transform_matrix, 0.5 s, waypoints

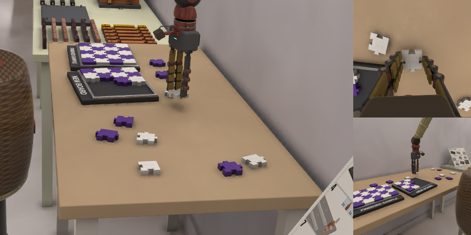R 626 10 64, 0 0 -100, 19 -98 0, 44. Base. Camera 59 -1533 659, 32 86 -39, 95 -31 9
matrix: 0.981 0.192 0.002 0.626 0.192 -0.981 -0.003 0.010 0.001 0.004 -1.000 0.064; gripper: 0.044
base: 0.000 0.000 0.000

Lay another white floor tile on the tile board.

matrix: 0.621 0.784 -0.001 0.538 0.784 -0.621 -0.004 0.096 -0.004 0.001 -1.000 0.079; gripper: 0.040
